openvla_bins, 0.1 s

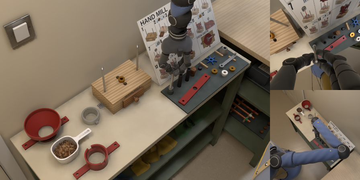R 152 -80 1267, 2 61 79, 99 -14 8, 0, tips 0 -10 176, 15 11 179, -15 3 175. Base. Camera 1095, 0 -63 -78

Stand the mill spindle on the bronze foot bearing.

119 121 119 130 131 132 0 128 128 128 128 128 128 128 128 128 128 128 128
